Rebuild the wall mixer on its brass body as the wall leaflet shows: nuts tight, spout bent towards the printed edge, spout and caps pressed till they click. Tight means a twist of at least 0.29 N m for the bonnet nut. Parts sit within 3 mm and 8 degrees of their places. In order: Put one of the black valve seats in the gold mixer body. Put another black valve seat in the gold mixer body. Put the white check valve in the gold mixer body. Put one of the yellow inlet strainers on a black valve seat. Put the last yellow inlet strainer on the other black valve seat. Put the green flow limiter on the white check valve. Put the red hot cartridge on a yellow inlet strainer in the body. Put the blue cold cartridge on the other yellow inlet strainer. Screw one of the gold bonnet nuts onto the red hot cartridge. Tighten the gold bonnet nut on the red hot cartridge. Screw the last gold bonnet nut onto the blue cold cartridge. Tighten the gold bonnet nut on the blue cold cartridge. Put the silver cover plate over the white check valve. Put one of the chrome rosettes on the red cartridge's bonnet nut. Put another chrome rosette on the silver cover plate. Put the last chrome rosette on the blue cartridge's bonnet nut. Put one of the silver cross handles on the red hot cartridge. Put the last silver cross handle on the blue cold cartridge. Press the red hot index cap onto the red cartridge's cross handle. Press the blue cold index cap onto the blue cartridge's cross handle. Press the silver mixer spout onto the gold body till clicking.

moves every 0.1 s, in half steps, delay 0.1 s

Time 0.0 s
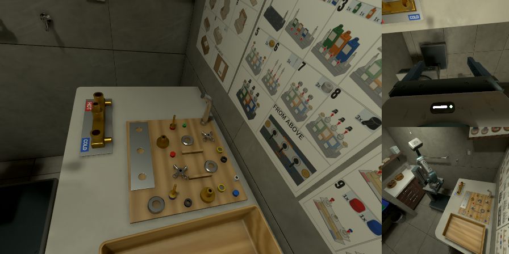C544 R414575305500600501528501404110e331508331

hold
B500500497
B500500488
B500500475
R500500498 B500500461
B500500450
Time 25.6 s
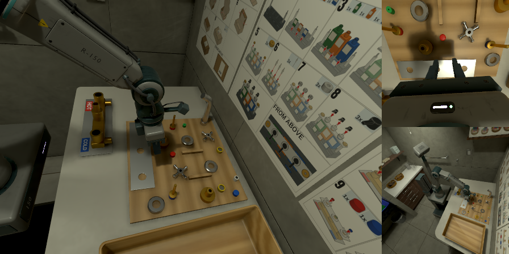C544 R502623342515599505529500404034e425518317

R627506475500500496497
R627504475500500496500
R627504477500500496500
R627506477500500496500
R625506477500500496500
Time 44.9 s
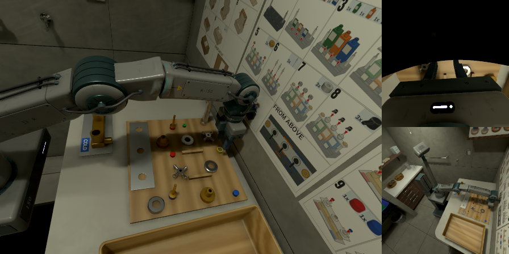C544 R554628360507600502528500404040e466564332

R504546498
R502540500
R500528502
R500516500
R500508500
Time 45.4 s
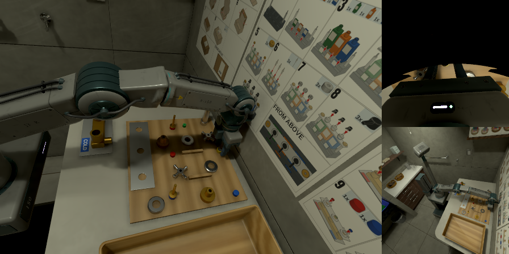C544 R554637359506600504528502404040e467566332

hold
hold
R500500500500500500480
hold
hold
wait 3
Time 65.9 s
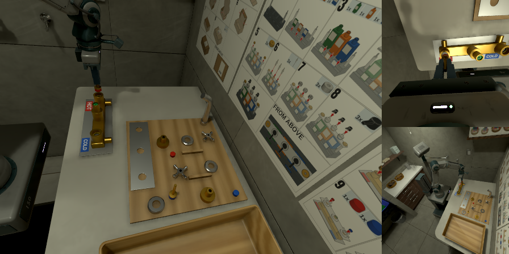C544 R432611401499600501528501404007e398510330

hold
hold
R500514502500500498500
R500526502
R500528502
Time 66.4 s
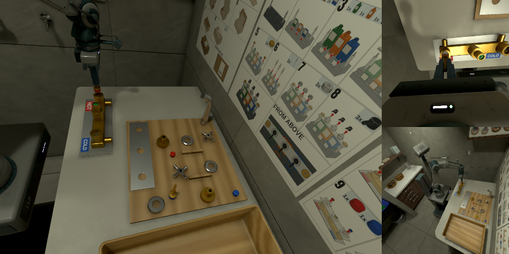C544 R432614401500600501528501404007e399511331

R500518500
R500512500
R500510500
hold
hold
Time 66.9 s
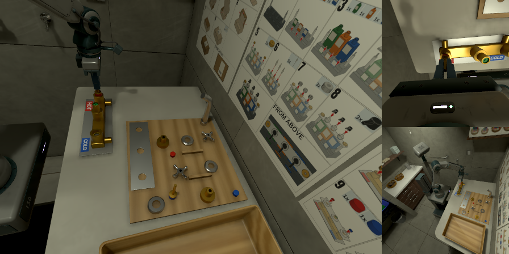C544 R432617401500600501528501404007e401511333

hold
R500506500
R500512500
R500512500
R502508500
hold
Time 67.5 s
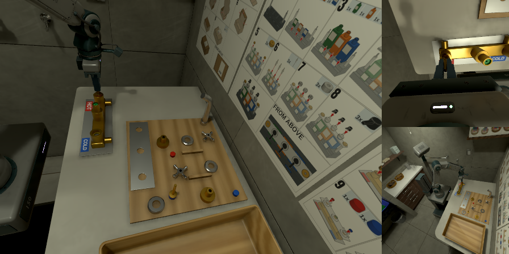C544 R432619401500600501528501404007e402512334

hold
R500500500
hold
R500500500500500498511
hold
hold
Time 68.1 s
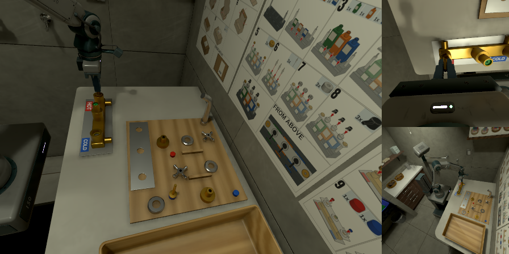C544 R432619401500600501528501404018e402512334

hold
R500498498
R500482498
R500462498
R502436498
R504418494
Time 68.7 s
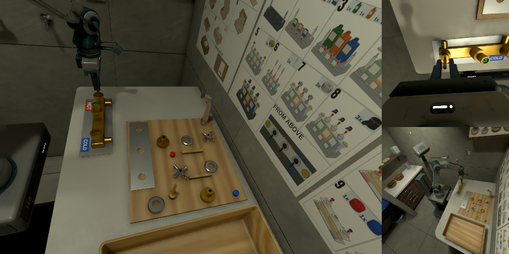C544 R432614401500600501528501404018e398510331

R517404481
R532402461500500502503
R552424438
R569454421498500500506
R578488411
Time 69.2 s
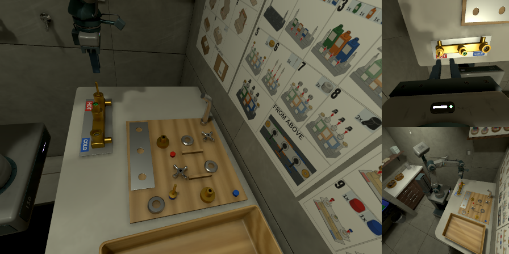C544 R441592391500600501528501404024e390508322

R582512409
R582528409
R582532409498500500504
R580532409
R580532409500500500503
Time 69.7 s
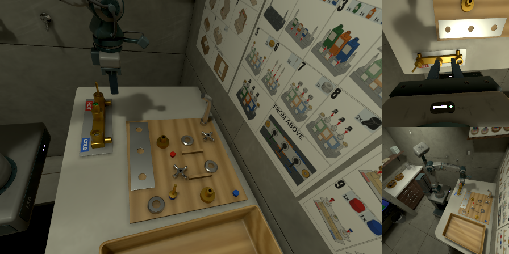C544 R462596368500600500528500404028e395508320

R580532409
R580532409
R580530409498500498500
R579530411498500498504e559516482
R578532411
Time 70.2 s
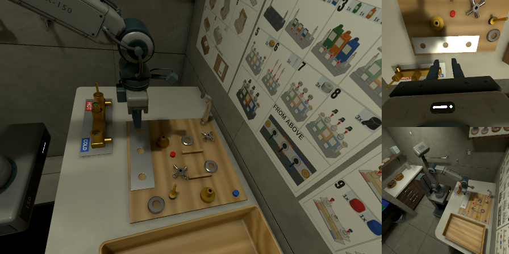C544 R484605344500600501529501404035e408511318

R580532409
R580530411
R575530415498500500504
R565526424
R554522438
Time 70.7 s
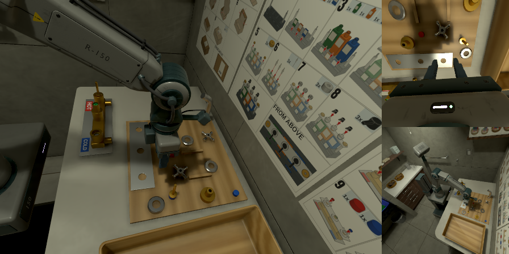C544 R504613321499600500528500404039e426518313

R540514454
R527510469
R515506485
hold
hold
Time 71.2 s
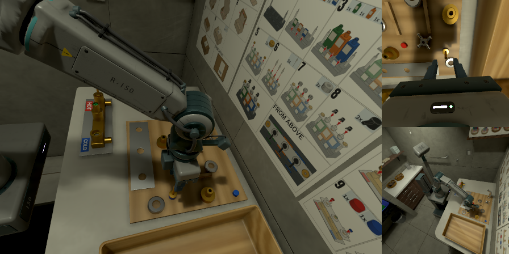C544 R512616312500600500528500404039e432522310

hold
hold
R502514500
R504530500
R504544500502500500500
R502548500
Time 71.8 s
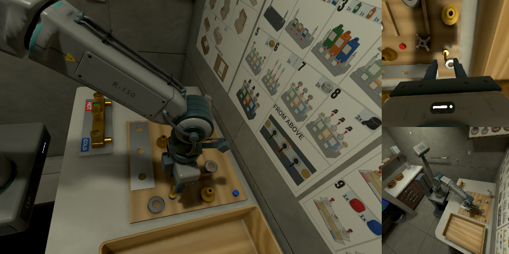C544 R513622312500600501528501404039e434523310

R500542500
R500532500
R500522500
R500514500
R500506500
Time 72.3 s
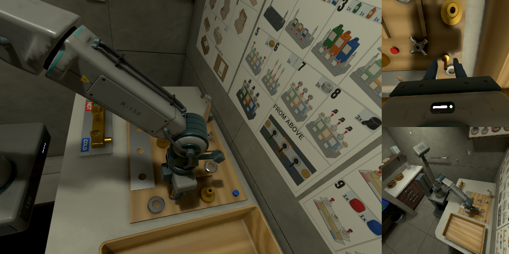C544 R513629312500600501528501404039e437525310

hold
R500500500500500500461
hold
hold
hold
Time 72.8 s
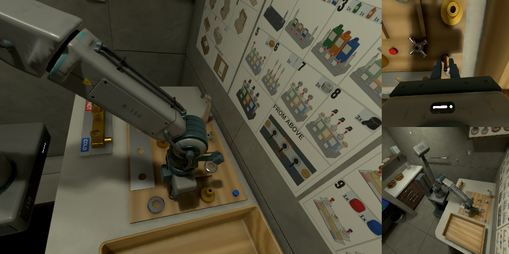C544 R513630312500600501528501404007e437526310

hold
hold
R496480502
R488464506
R461462523
R434474541
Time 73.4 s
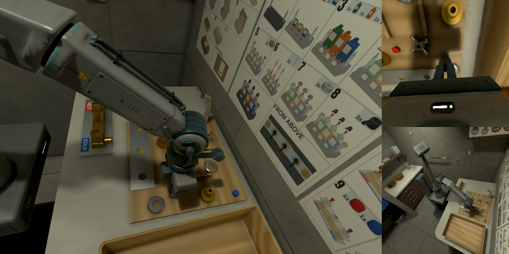C544 R511625313500600501528501404007e432522311

R410478557
R395478564
R391476568
R391476568
R391476568502500502500
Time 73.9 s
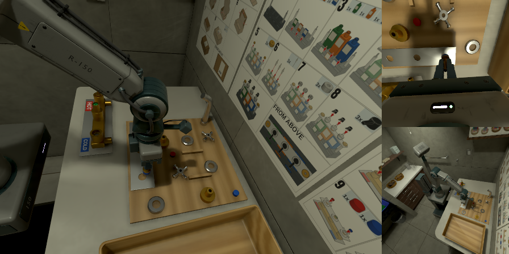C544 R483618330500600500528500404007e410512316

R391478568
R391478568
R395478566
R406480558
R422482549
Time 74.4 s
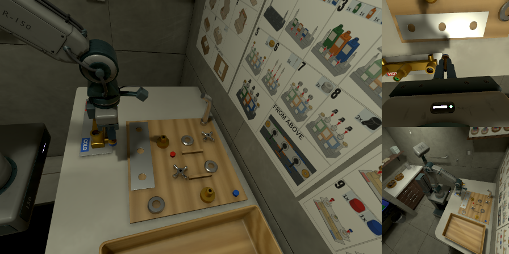C544 R455613347500600501528501404007e386507317

R442486538
R461492527
R479496513
R494498504
hold
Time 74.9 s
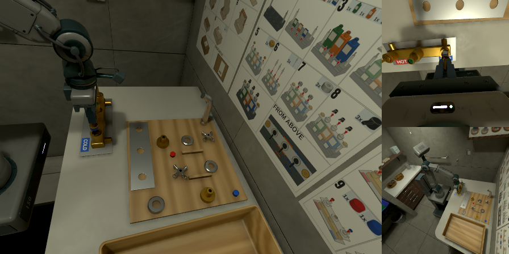C544 R446611353500600501528501404007e379507316

hold
R502512502
R504524504
R504526502498500500500
R502518500
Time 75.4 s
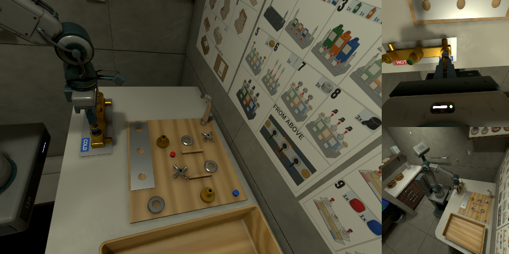C544 R447615353499600500528500404007e383507317

R500512500
R500508500
R500506500
hold
hold
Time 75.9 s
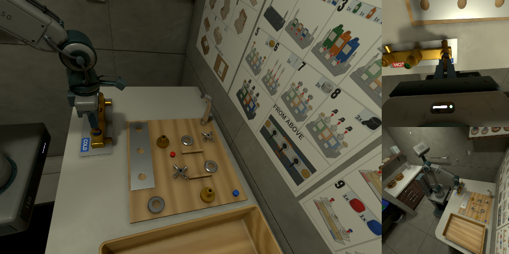C544 R447617353499600500528500404007e384507317

hold
R500504500
R500510500
R500512500
R500508500
R500504500
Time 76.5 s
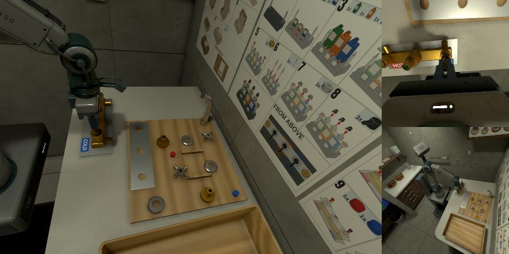C544 R447619353499600500528500404007e386507318

hold
hold
hold
R500500500500500500511
hold
hold
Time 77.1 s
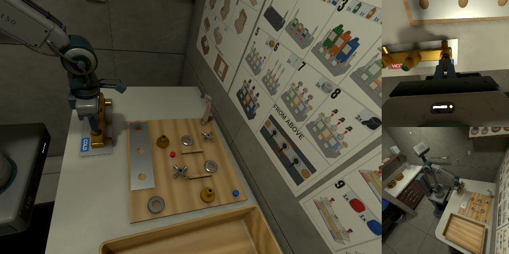C544 R447619353499600500528500404018e386507318

hold
R500490500
R500472500
R502450498
R506432498
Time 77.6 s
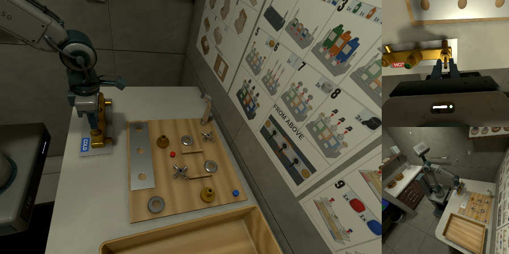C544 R447614353499600500528500404018e382507317

R528432503500500500509
R564446508
R596480514500500500517
R610518514
R610542514500500500509
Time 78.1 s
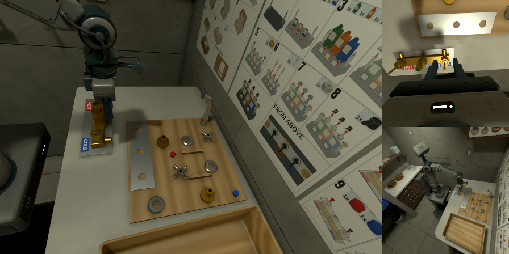C544 R464604356500600500529500404037e394508319

R610550514
R610550514500500498509
R608550514
R596546514500500498505
R582542511e580540509
